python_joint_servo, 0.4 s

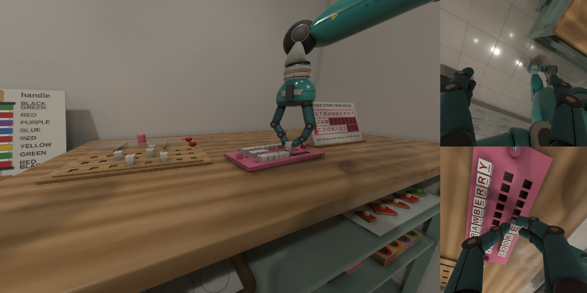R joints 98 131 -86 128 -75 74 15, 296 -474 58, -2 1 -100, -100 -3 2, 11, tips 0 -14 145, 12 12 145, -12 16 147. L joints 44 107 27 124 -48 115 -32, 288 332 258, 0 0 -100, 0 -100 0, 126, tips 0 75 145, 12 -74 147, -12 -74 147. Torso joints 399. Base. Head -46 14. Camera 163 -67 136, 68 -70 -24, -72 -70 0
right.servo_j([1.705, 2.294, -1.494, 2.228, -1.304, 1.293, 0.266])
right.gripper.move(0.011)
right.move_thumb(0.000, -0.014, 0.145)
right.move_index(0.012, 0.012, 0.145)
right.move_middle(-0.012, 0.016, 0.147)
left.servo_j([0.760, 1.866, 0.476, 2.169, -0.846, 1.999, -0.565])
left.gripper.move(0.126)
left.move_thumb(0.000, 0.075, 0.145)
left.move_index(0.012, -0.074, 0.147)
left.move_middle(-0.012, -0.074, 0.147)
torso.move(0.399)
base.move(0.000, 0.000, 0.000)
head.move(-0.800, 0.245)

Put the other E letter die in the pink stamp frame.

right.servo_j([1.688, 2.281, -1.514, 2.227, -1.320, 1.260, 0.266])
right.gripper.move(0.000)
right.move_thumb(0.000, -0.011, 0.144)
right.move_index(0.012, 0.011, 0.145)
right.move_middle(-0.012, 0.010, 0.145)
left.servo_j([0.760, 1.867, 0.475, 2.169, -0.846, 1.998, -0.566])
